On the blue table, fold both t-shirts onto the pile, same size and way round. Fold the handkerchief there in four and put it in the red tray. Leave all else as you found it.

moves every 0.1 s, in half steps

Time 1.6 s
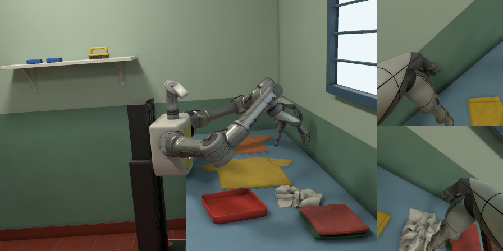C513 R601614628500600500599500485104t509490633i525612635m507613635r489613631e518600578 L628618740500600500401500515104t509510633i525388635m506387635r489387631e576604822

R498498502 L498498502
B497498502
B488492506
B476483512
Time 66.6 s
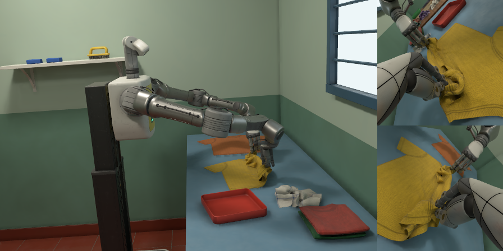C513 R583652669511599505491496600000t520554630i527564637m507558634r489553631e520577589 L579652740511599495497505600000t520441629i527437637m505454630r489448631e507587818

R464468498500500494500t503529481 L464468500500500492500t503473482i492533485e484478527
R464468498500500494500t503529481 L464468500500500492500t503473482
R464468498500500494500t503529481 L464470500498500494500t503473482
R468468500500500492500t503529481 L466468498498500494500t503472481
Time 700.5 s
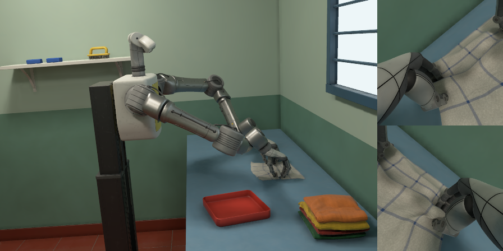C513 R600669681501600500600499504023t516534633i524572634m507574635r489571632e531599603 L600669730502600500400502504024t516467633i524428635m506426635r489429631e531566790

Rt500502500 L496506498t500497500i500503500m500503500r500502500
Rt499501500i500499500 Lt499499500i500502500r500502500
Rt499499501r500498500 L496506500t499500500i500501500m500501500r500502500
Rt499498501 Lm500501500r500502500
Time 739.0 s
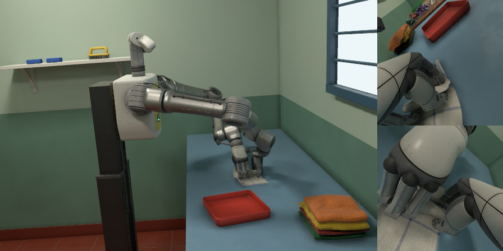C513 R575668687500600501492499600020t516534633i525571635m507570635r488568631e540570599 L553668684506600498485503599022t516466633i525429634m506426635r489429632e528583788

Rt499498501r500498500 Lt500498500
Rm500499500 Lt499500500i500501500m500501500r500502500
hold
Lt500498500i500501500m500502500
Rt499497501m500501500r500502500 Lt500495499i500503500
R498504498r500504500 Lt500494499m500502500r499501500
Rt500502500i500498500m500499500r501500500 Lt500494499i500504500m500502500r499502500
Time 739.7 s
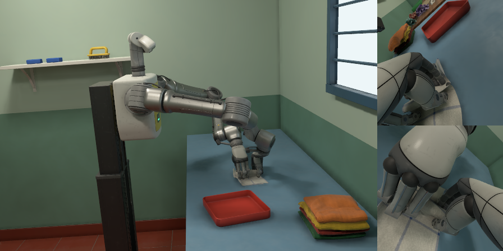C513 R575668687500600501492499600020t516534634i525571635m507570635r488568631e540570599 L553668684506600498485503599017t516463633i525431635m506428635r489431631e528583788

Rt500506499i500495499m500497500r500497500 L498502500t500496499m500502500
Rt500507499 Lt500497499i500503499r500502500
Rt500507498i499495499m500497499r500497500 Lt500497499i500503499m500502499r500502500
R496502500t500506498i499496499m500497499r500498500 Lt499497500m500502500
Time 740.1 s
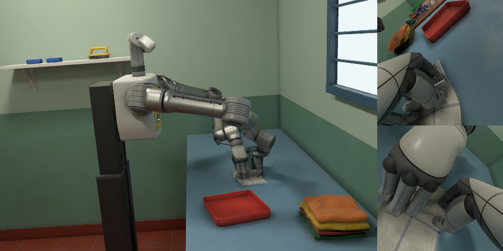C513 R575668687500600501492499600013t517538633i525567635m507567635r488565631e540570599 L553668684506600498485503599011t517459632i525434634m506430635r488434632e528583788

Rt500505498 L498500500t499498500
Rt500504499 Lt499498499
R498498498t500503500 L498500500t499497499i500502500m500501500r500502500
Rt499503500 Lt499497499
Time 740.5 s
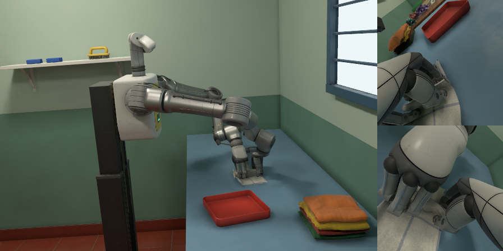C513 R575668687500600501492499600008t517541632i524565634m507565634r488563631e540570599 L553668685506600498485503599008t517458632i525435634m506432635r488435632e528583788

Rt499503499i500498500m500499500r500499500 L498498500t499498500m500501500
Rt499503499i500498500m500498500r500498500 Lt499498500m500501500
R496498500t499503499 L498498500t499498500i499502500r500501500
R496496500t499503499i500498499 L496496500t499498500m500501500
R498496500t500503499i500498499r500499500 Lt499497500m500502500r500502500
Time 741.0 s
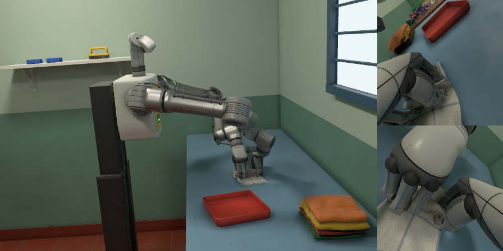C513 R575668687500600501492499600005t517543632i524564634m507564634r488562631e540570599 L553668685506600498485503599005t518457632i524437634m506433635r488437632e528583789

R498496500t499503500m500499500 L498496498t500497499i500502500
Rt499502500i500498500 Lt500497499i500503500m500502500r500502500
Rt499502499 Lt500497499m500502500r500502500
Rt500503499i500497500m500498500r500499500 Lt500497499i500503499
Rt500503499 Lt500496499i500503499r500502499
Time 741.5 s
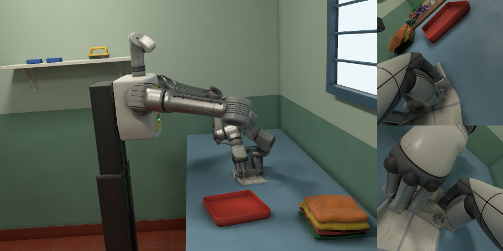C513 R575668687500600501492499600004t518543632i524563634m507563634r488561631e540570599 L553668684506600498485503599003t518456632i524438635m506436635r488439632e528583789

Rt500503499 Lt500496499i500504499m500502499
Rt500504499r500499500 Lt500496499
Rt500504499i500497499m500498499 Lt500495499
Rt500504499 Lt500495499r500501500
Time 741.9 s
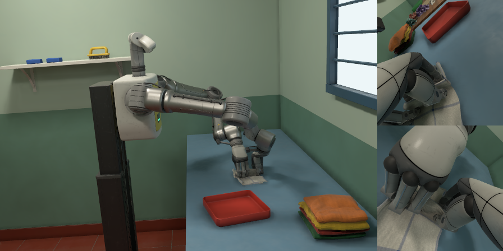C513 R575668687500600501492499600003t517543632i525562635m507562635r488560631e540570599 L553668684506600498485503599003t518456633i525439635m506436634r488440631e528583789

Rt500504499r500499500 Lt500495499
Rt500505499 Lt500494498i499504499m500502500r500502500
R498496500t500506498i499496499 L498496500t500493497i499505498
R498492500t500506498m499497499 L498494500t500493497m500503499
R498486500500498500500t500506498 L498488500t500493497
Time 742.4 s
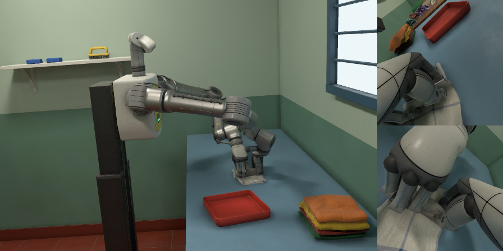C513 R575667687500600501492499600002t518544633i525562635m507562634r489559631e540569599 L553667685506600498485503599002t518456633i524439635m506437635r488441631e528582789

R496482500t500506498 L498484498502500500500t500493498
R496478500t500506498 L496480498t500493498
R498476500t500506498r500499500 L496476498t500493498
R498474500t500506498 L498474500t500493498
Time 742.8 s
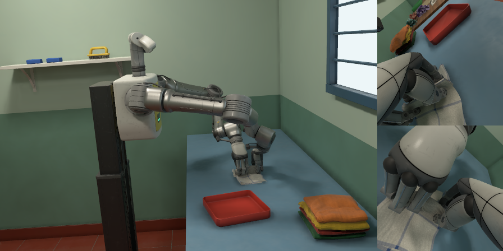C513 R575663687500600501491499600002t518544633i524562635m506561634r489558631e540567598 L553663684506600499485502599001t518455633i524438635m506438634r488441631e529579789

R498472500t500506498 L498474500t500494498
R496474498t500506498 L498474500t500494498
R496474498t500506498 L498474498t500494498
R498476500t500506498e500488498 L498476498t500494498
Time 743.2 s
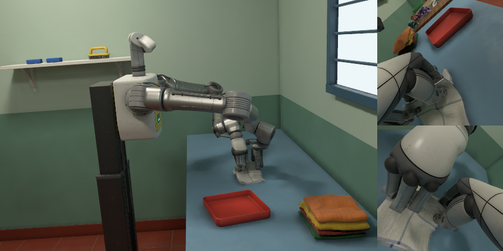C513 R575658687500600501491499600002t518544633i524562635m506561634r489558631e540564597 L553658684506600499485502599001t518455633i524438635m506438634r488441631e530575790

R498478500t500506498e502490502 L498478500t500494498
R498482500t500506498e500492500 L498482500t500494498
R498486500t500506498e500498500 L496486498t500494498
Rt500506498e500504502 L496492498t500494498
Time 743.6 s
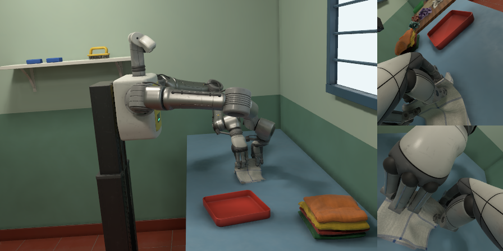C513 R575654687500600501491499600002t518544633i524562635m506561634r489558631e541560596 L553654684506600499485502599001t518455633i524438635m506438634r488441631e530572790

R498496498t500506498 Lt500494498
Rt500506498 Lt500494498
Rt500506498 Lt500494498
R496498500t500506498 Lt500494498
R496496500t500506498 L498496500t500494498
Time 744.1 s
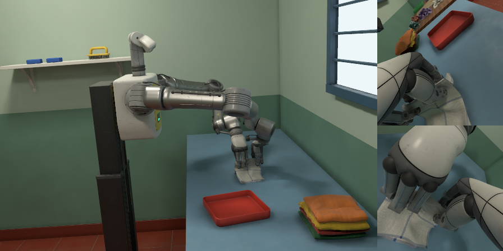C513 R575654687500600501491499600002t518544633i524562635m506561634r489558631e540560596 L553654684505600499485502599001t518455633i524438635m506438634r488441631e530572790

R498492500t500506498 L498492500t500494498
R498486500502500500500t500506498 L498486500t500494498
R496482500t500506498 L498482500t500494498
R496478498t500506498 L498478498t500494498
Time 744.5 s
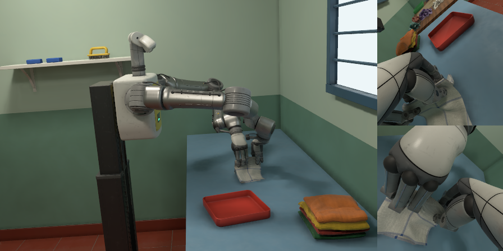C513 R575652687500600502491498600002t518544633i524562635m506561634r489558631e540559595 L553652685505600499485502599001t518455633i524438635m506438634r488441631e530570790

R496474500t500506498 L498474498t500494498
R498472500t500506498 L498472500t500494498
R498472500t500506498e500484498 L498472500t500494498
R498472500t500506498 L498472500t500494498
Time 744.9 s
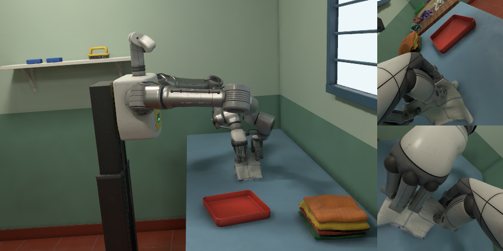C513 R575647687500600502491498600002t518544633i524562635m506561634r489558631e540556594 L553647684506600499485502599001t518455633i524438635m506438634r488441631e531566791

R496472500t500506498 L496472500t500494498
R496472500t500506498 L496472500t500494498
R496472498t500506498 L498474498t500494498
R498472498t500506498 L498472498t500494498
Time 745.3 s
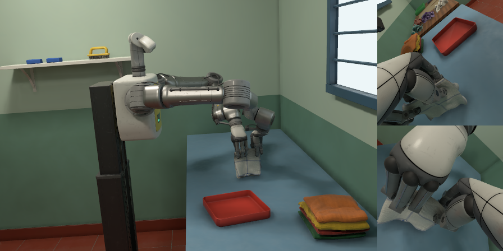C513 R575641687500600502491498600002t518544633i524562635m506561634r489558631e540552593 L553641685506600499485502599001t518455633i524438635m506438634r488441631e531562791

R498472500t500506498 L498472498t500494498
R498474500t500506498 L498474500t500494498
R496476500t500506498 L498476500t500494498
R496482500t500506498e500490502 L498482500t500494498
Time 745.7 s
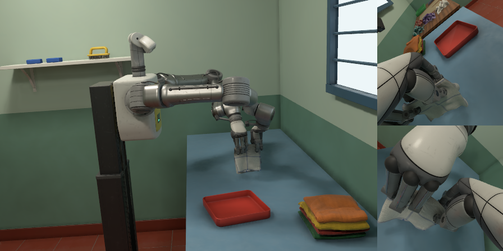C513 R575636687500600502491498600002t518544633i524562635m506561634r489558631e539549592 L553636685505600499485502599001t518455633i524438635m506438634r488441631e531557792

R498486500t500506498 L496488498t500494498
Rt500506498 L496492500t500494498
R498496498t500506498 L498496500t500494498
Rt500506498 Lt500494498
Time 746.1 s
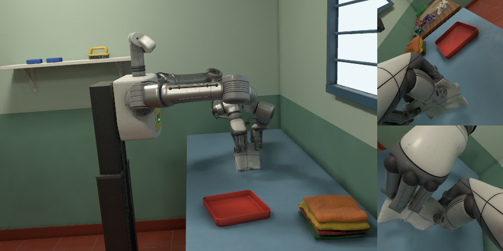C513 R575634687500600502491498600002t518544633i524562635m506561634r489558631e539548592 L553634685505600499485502599001t518455633i524438635m506438634r488441631e531556792

Rt500506498 Lt500494498
Rt500506498 Lt500494498
Rt500506498 Lt500494498
Rt500506498 Lt500494498
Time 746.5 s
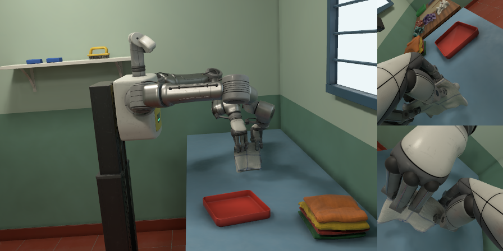C513 R575634687500600502491498600002t518544633i524562635m506561634r489558631e539547592 L553634685505600499485502599001t518455633i524438635m506438634r488441631e531556792

Rt500506498 Lt500494498
Rt500506498 Lt500494498
Rt500506498 Lt500494498 B497500500
Rt500506498 Lt500494498 B487500500
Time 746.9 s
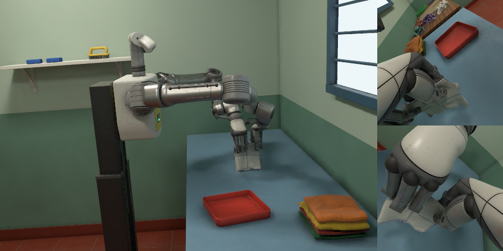C513 R574635687499600502491498600002t518544633i524562635m506561634r489558631e539547592 L552635685505600499485502599001t518455633i524438635m506438634r488441631e531556792

Rt500506498 Lt500494498 B472500500
Rt500506498 Lt500494498 B458500501
Rt500506498 Lt500494498 B447500501
Rt500506498 Lt500494498 B442500501
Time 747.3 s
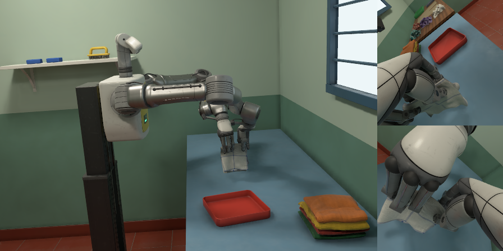C513 R555634687500600502491498600002t518544633i524562635m506561634r489558631e523547592 L533634685505600499485502599001t518455633i524438635m506438634r488441631e514556793

Rt500506498 Lt500494498 B442500501
Rt500506498 Lt500494498 B447499501
Rt500506498 L506502498500500500500t500494498 B457499500
Rt500506498 Lt500494498 B470500500
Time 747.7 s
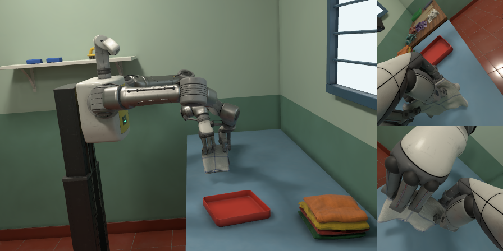C513 R534634687500600502491498600002t518544633i524562635m506561634r489558631e501548593 L512634685506600499484502599001t518455633i524438635m506438634r488441631e492556792

Rt500506498 Lt500494498 B486500500
Rt500506498 Lt500494498
Rt500506498 Lt500494498
Rt500506498 Lt500494498
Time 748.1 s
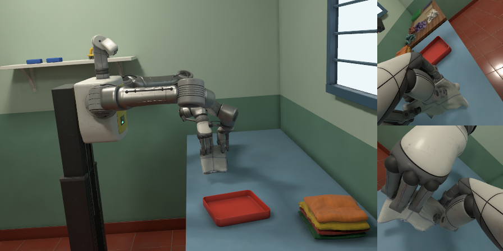C513 R533635688499600502491498600002t518544633i524562635m506561634r489558631e497548593 L511635685505600499484502599001t518455633i524438635m506438634r488441631e488556792

Rt500506498 Lt500494498
Rt500506498 Lt500494498
Rt500506498 Lt500494498
Rt500506498 Lt500494498
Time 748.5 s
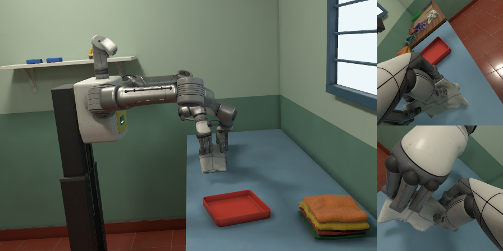C513 R532634688500600502491498600002t518544633i524562635m506561634r489558631e497547593 L510634685506600499484502599001t518455633i524438635m506438634r488441631e488556793

Rt500506498 Lt500494498
Rt500506498 Lt500494498
Rt500506498 Lt500494498
Rt500506498 Lt500494498
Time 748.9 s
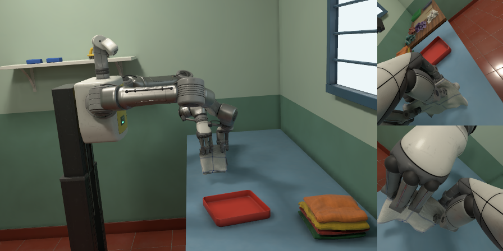C513 R533634688500600502491498600002t518544633i524562635m506561634r489558631e497548593 L510634685506600499484502599001t518455633i524438635m506438634r488441631e488556793

R496498500502500500500t500506498 L496498500502500500500t500494498
R496500498504500500500t500506498 L498500498504500500500t500494498
R496502496508500500500t500506498 L498502496508498500500t500494498
R496504494512498501500t500506498 L496504494512498501500t500494498
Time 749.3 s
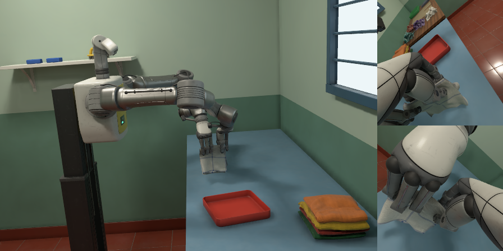C513 R532635687499600506491494599002t518544633i524562635m506561634r489558631e497549591 L510635685505600503484498599001t518455633i524438635m506438634r488441631e489555791

R496506492516498501500t500506498 L495506490516498501500t500494498
R497508488518498501500t500506498 L493508486518498501500t500494498
R495508486520498503500t500506498 L495508482520498503500t500494498
R495508484520498503500t500506498 L495508480520498503500t500494498
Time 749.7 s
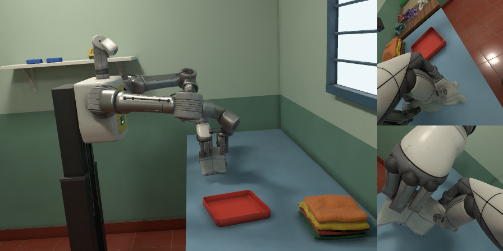C513 R532636686497598519489481598002t518544633i524562635m506562634r489558631e494559585 L510637683503599516482485597001t518455633i524438635m506438634r488441631e494552783

R497510482520498501500t500506498 L495508478520498501500t500494498
R497510482518498501500t500506498 L497510478518498501500t500494498
R497510480514496503500t500506498 L497510476514498503500t500494498
R497510476512496503500t500506498 L498510474512496501500t500494498
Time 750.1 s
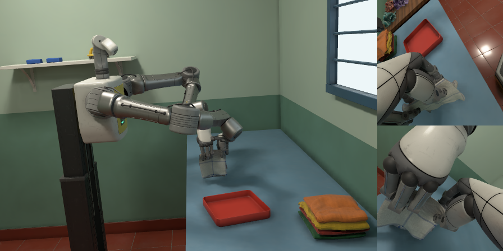C513 R532639682495595531488469594002t518544633i524562635m506562634r489558631e490570578 L509639678501596528481473594001t518455633i524438635m506438634r488441631e498550771

R496512472510498503500t500506498e483534483 L496512470510496501500t500494498
R496512466508498500500t500506498e483530483 L496510464508498500500t500494498
R498512464508496500500t500506498e483530485 L498510462508498500500t500494498
R498512464508496502500t500506498 L498512462508498500500t500494498
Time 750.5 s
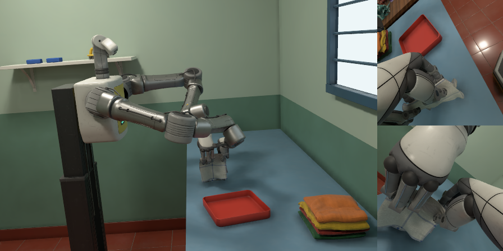C513 R532642674494593537486463592002t518544633i524562635m506562634r489558631e486576573 L509642671499594534479466592001t518455633i524438635m506438634r488441631e502551760

R498512468506498502500t500506498 L498512464506498500500t500494498
R498512470502498500500t500506498 L498510466502498500500t500494498
R498512470t500506498 L498510468t500494498
R498510470500498500500t500506498 L498510470498498498500t500494498
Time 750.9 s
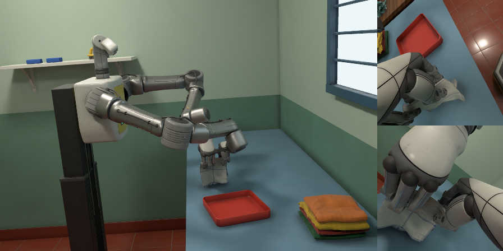C513 R532644668493592539485461591002t518544633i524562635m506562634r489558631e482580570 L510644663498593536479464591001t518455633i524438635m506438634r488441631e503553751

R498510470500498500500t500506498 L498512468500496500500t500494498
R500512470t500506498 L500512468t500494498e502512462
R500510470500498500500t500506498e496506498 L500512468t500494498e504510466
R500512470t500506498e498504500 L500510470498498498500t500494498e500512468
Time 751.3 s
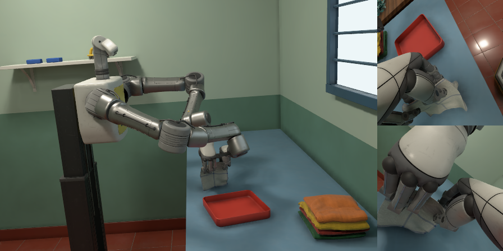C513 R532647661492592539484460590002t518544633i524562635m506562634r489558631e480582568 L510647656497593537477464590001t518455633i524438635m506438634r488441631e504556743

R500510470498498500500t500506498 L502510470t500494498
R500514472498498500500t500506498 L500514470t500494498
R502512470t500506498 L500512468t500494498
R502514470t500506498 L502512470t500494498
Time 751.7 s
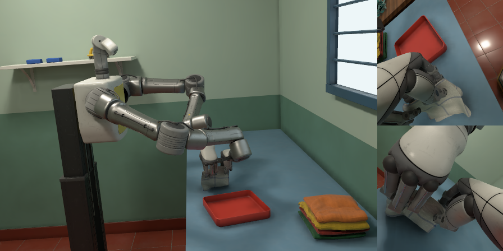C513 R533650654492592538483461590002t518544633i524562635m506562634r489558631e478583566 L511650649498593536476464590001t518455633i524438635m506438634r488441631e504559736

R502512472t500506498 L502512472500498500500t500494498
R501510476500498500500t500506498 L501510476t500494498
R499508482t500506498 L499510480t500494498
R499506486t500506498 L499506486t500494498
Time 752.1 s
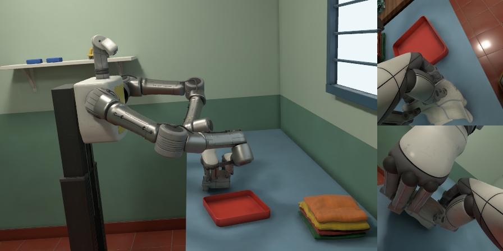C513 R533653649491592539482460590002t518544633i524562635m506562634r489558631e477585565 L511653644497593537475464590001t518455633i524438635m506438634r488441631e503561731

R500502492t500506498 L498502492t500494498
R500500498t500506498 L500500498t500494498
R498498502t500506498 Lt500494498
Rt500506498 L498498502t500494498
Rt500506498 Lt500494498
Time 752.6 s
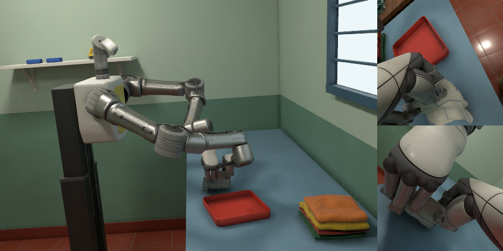C513 R534653648491592538482461590002t518544633i524562635m506562634r489558631e477585565 L512653643497593536475464590001t518455633i524438635m506438634r488441631e503562729

Rt500506498 Lt500494498
Rt500506498 Lt500494498
R498498504t500506498 L498498504t500494498
Rt500506498 Lt500494498
Rt500506498 Lt500494498
Rt500506498 Lt500494498
Rt500506498 Lt500494498
Rt500506498 Lt500494498
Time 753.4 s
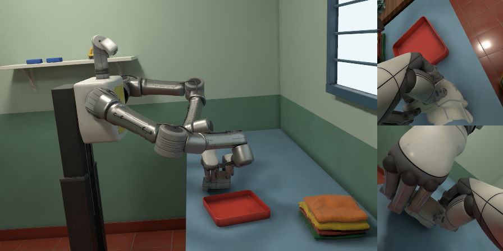C513 R534653648491592538482461590002t518544633i524562635m506562634r489558631e477585565 L512653643497593536475464590001t518455633i524438635m506438634r488441631e503562729

Rt500506498 Lt500494498 B502493500
Rt500506498 Lt500494498 B505480500
R498498498t500506498 Lt500494498 B508466501
Rt500506498 Lt500494498 B510455500
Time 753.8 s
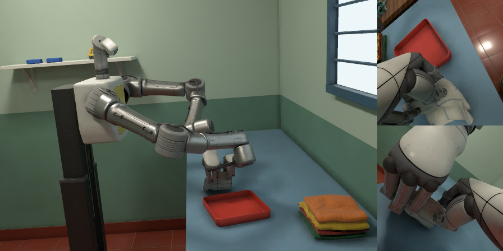C513 R535653642491592538482461590002t518544633i524562635m506562634r489558631e479585558 L513653637497593536475465590001t518455633i524438635m506438634r488441631e504562722

Rt500506498 Lt500494498 B512448500
Rt500506498 Lt500494498 B513446500
Rt500506498 Lt500494498 B512450501
Rt500506498 Lt500494498 B510458500
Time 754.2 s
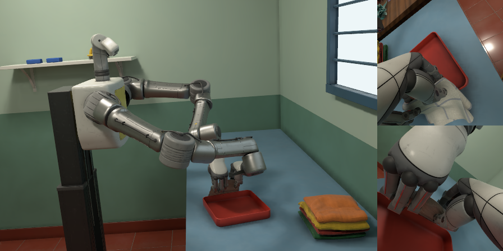C513 R540653618491592539482460590002t518544633i524562635m506562634r489558631e484585536 L519653613497593537475464590001t518455633i524438635m506438634r488441631e509562700

Rt500506498 Lt500494498 B507470500
Rt500506498 Lt500494498 B504485500
Rt500506498 L496496508t500494498
Rt500506498 Lt500494498
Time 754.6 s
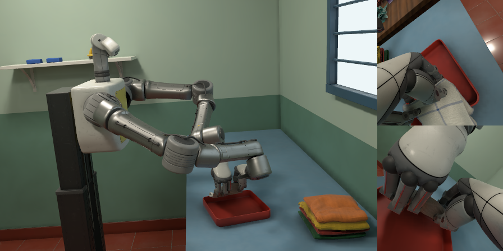C513 R542653610491592539482460590002t518544633i524562635m506562634r489558631e486585527 L520653605497593537475464590001t518455633i524438635m506438634r488441631e511562693

Rt500506498 Lt500494498
Rt500506498 Lt500494498
Rt500506498 Lt500494498
Rt500506498 Lt500494498
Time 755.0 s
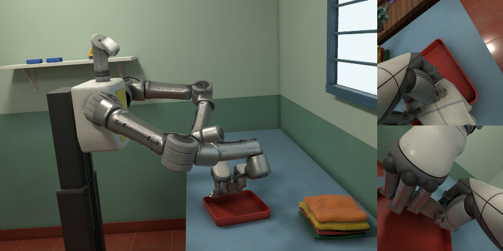C513 R542653611491592538482461590002t518544633i524562635m506562634r489558631e485585528 L520653606497593536475464590001t518455633i524438635m506438634r488441631e511562692

Rt500506498 Lt500494498
Rt500506498 Lt500494498
Rt500506498 Lt500494498
Rt500506498 Lt500494498
